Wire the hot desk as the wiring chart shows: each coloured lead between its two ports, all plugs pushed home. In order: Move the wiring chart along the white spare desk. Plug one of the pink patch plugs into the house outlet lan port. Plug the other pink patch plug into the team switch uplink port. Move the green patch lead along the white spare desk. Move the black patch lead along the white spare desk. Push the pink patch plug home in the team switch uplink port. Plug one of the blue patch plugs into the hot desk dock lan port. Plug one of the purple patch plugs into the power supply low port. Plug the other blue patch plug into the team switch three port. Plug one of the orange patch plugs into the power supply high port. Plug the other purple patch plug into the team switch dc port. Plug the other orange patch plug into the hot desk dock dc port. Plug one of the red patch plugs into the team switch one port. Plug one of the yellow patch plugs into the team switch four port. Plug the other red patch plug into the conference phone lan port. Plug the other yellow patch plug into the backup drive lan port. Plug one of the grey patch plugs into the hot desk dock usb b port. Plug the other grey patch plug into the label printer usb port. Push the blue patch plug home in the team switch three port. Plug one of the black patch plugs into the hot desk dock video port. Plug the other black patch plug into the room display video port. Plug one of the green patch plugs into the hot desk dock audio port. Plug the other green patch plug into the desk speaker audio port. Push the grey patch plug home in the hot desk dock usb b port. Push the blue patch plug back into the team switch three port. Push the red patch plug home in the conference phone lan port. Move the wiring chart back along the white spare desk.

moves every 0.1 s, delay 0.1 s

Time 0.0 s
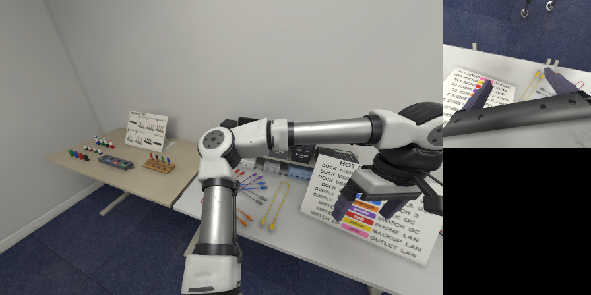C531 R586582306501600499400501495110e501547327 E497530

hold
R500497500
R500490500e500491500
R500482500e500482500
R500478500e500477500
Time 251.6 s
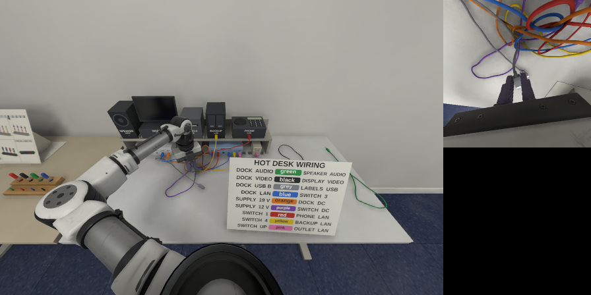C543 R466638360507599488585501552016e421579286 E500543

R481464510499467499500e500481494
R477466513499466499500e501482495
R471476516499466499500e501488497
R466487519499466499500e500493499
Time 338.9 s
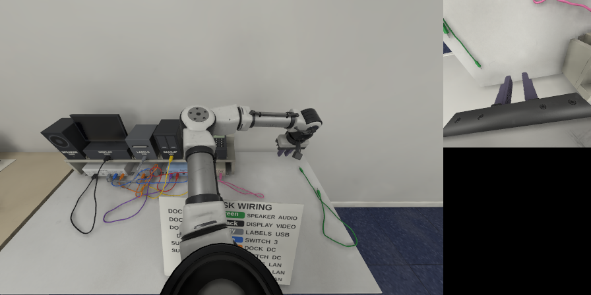C543 R577625372497596527400499495022e491559334 E500543

R557504517e560512504
R553517516499500499500e557518501
R548530515e552523498
R540541513500500499500e546527496
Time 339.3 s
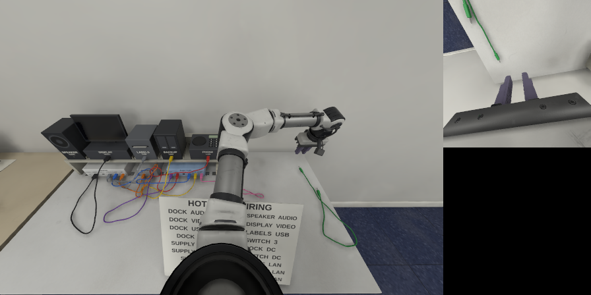C543 R598629378497597524400498494022e511564335 E500543

R533547511500500500500
R526547509
R521542507500500499500
R514533506
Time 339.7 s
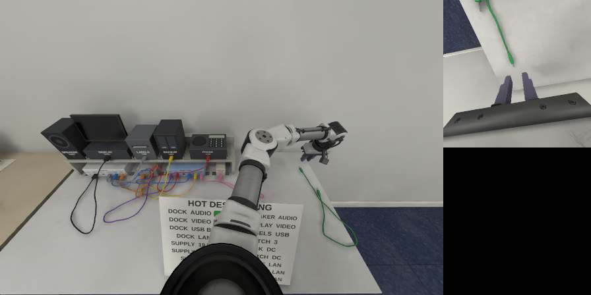C543 R612650382497597523400498494022e532579332 E500543

R509524504
R504512503
R501504502500500500500
hold
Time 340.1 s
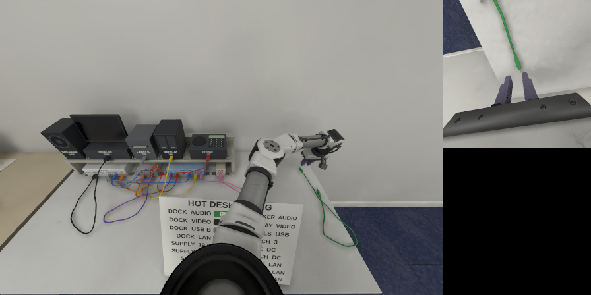C543 R615656383497597523400499494022e536583330 E500543

hold
R498508497498498500500
R497516494497496500500e501505499
R498522494497496500500
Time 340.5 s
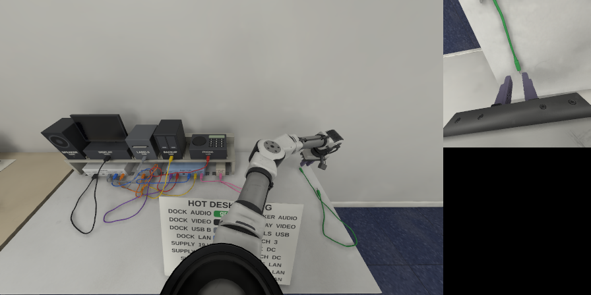C543 R614659382497598521400498492022e536584330 E500543

R499522496498497499500
R499520498
R499514500
R500506500
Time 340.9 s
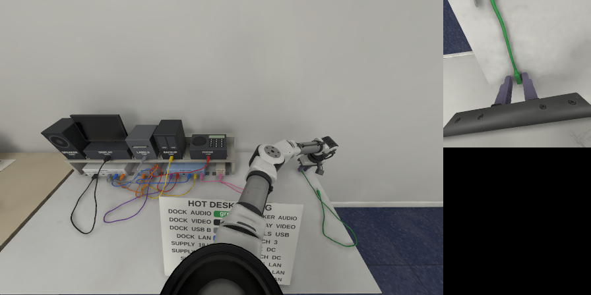C543 R614667380497598519401499489022e537589329 E500543

hold
R500502500499500500478
hold
hold
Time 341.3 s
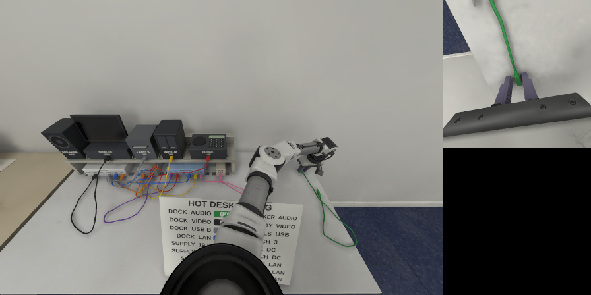C543 R614668381497598518401499489022e538590329 E500543

hold
hold
hold
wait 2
R500489499501501500500
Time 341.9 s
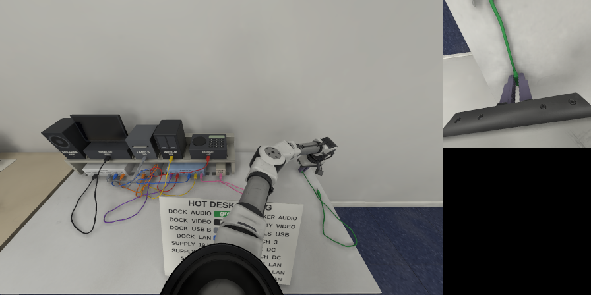C543 R614668381497598518401499489009e538590329 E500543

R500475497
R498457493502504500500e486472509
R497447487503508500500e480466510
R494443482504511500500e473462509
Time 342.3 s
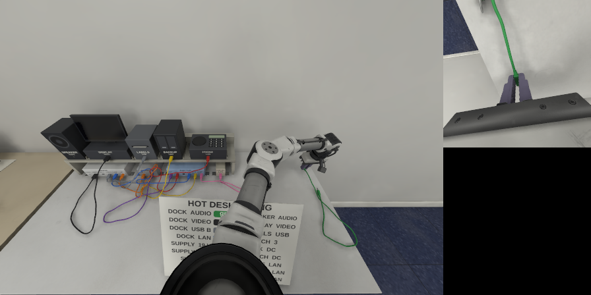C543 R614658379497598520400499492009e534583331 E500543

R494444479505513500500e474463507
R493446476505515500500e473464504
R494445475505515500500e475464501
R493446475505515500500e475467499
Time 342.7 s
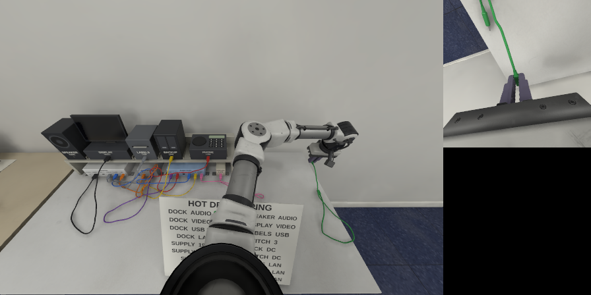C543 R611635371502596527400500510009e522568334 E500543

R493445475506515499500e476467497
R493444476507515498500e475469496
R494444477507515498500
R495444479509513497500e477484497
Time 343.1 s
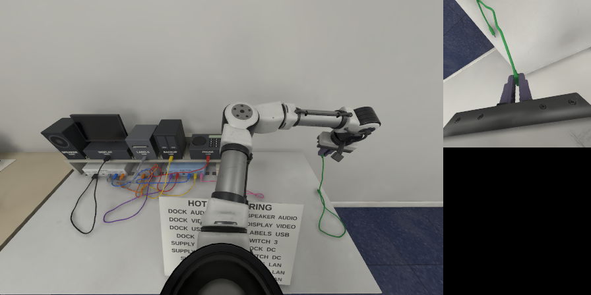C543 R608612360511593535405499531009e512554333 E500543

R495444481511512495500e477489497
R495444484513511493500e478495499
R496443485513511492500e480494498
R496444485513510492500e483501500
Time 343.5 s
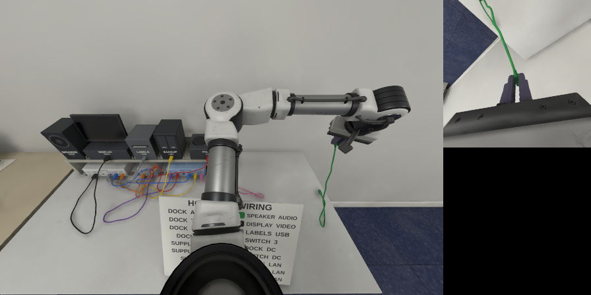C543 R606588352525585546412500548009e502548332 E500543

R496444485513510492500e484499499
R496444485513510491500e482492496
R496443485513510490500e480488494
R496443485512510489500e481490494
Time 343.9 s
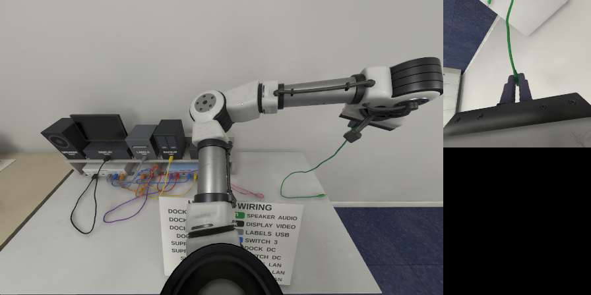C543 R604561345544569557422499562009e492545330 E500543

R496443487512509489500e483493495
R497442489511509489500e492502499
R498442492510508489500e500508503
R499441497510507490500
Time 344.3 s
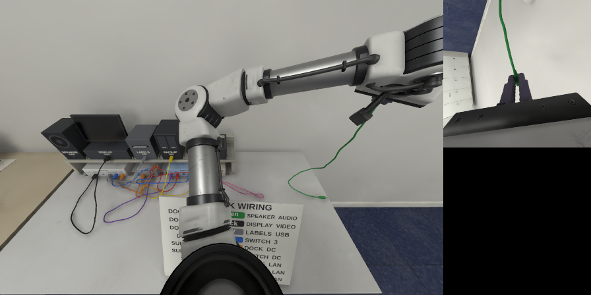C543 R603536340562551559431500572009e488545329 E500543

R500440499509506490500
R500439499509505489500
R500439500509505489500e501490496
R500439501508505489500e502489495
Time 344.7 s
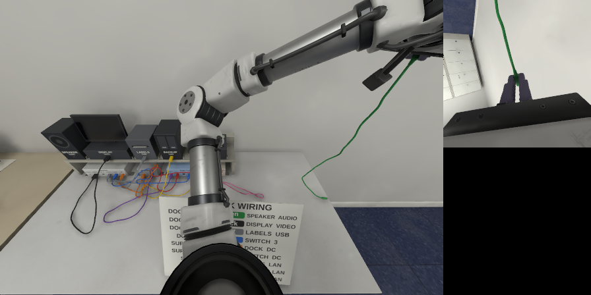C543 R603515339572536559436500577009e489543329 E500543

R499439501508505489500e504490496
R499439500508505488500e506491496
R497439499508505488500e514495499
R490441496507505490500e517498501
